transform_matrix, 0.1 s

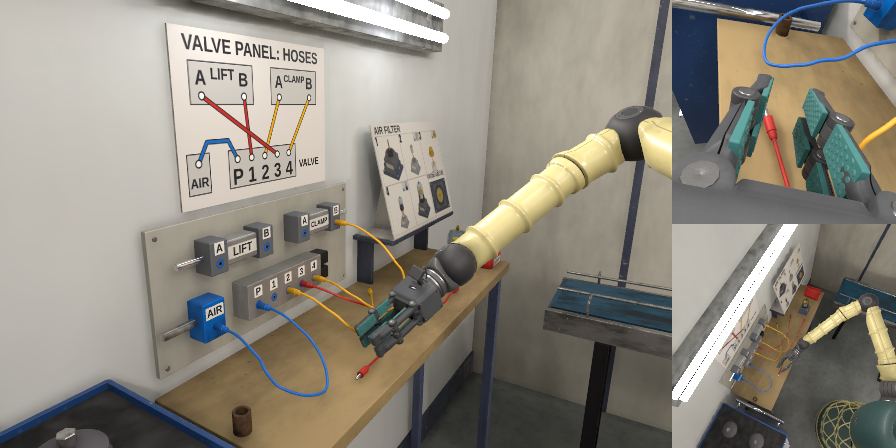R 732 -161 69, 38 82 -43, 91 -42 1, 32. Camera 382 558 485, 50 -83 -24, -86 -51 0
matrix: 0.172 0.909 0.379 0.732 0.391 -0.417 0.821 -0.161 0.904 0.007 -0.427 0.069; gripper: 0.032

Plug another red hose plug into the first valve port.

matrix: 0.171 0.909 0.380 0.732 0.390 -0.416 0.822 -0.159 0.905 0.008 -0.425 0.067
